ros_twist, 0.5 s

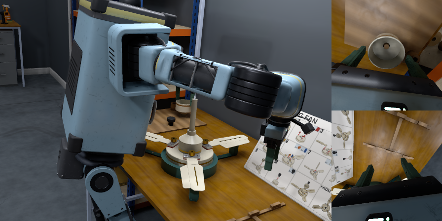R 381 -379 205, 0 0 -100, -76 -65 0, 74. L 484 510 97, -1 0 -100, -32 95 0, 107. Base. Camera -259 -1112 668, 34 88 -34, 94 -34 6

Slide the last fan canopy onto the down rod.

right_twist: {linear: {x: 0.000, y: 0.000, z: 0.000}, angular: {x: 0.00, y: 0.00, z: 0.00}}
right_gripper: {position: 0.074}
left_twist: {linear: {x: 0.000, y: 0.001, z: -0.012}, angular: {x: 0.00, y: 0.00, z: 0.00}}
left_gripper: {position: 0.088}
cmd_vel: {linear: {x: 0.000, y: 0.000}, angular: {z: 0.000}}
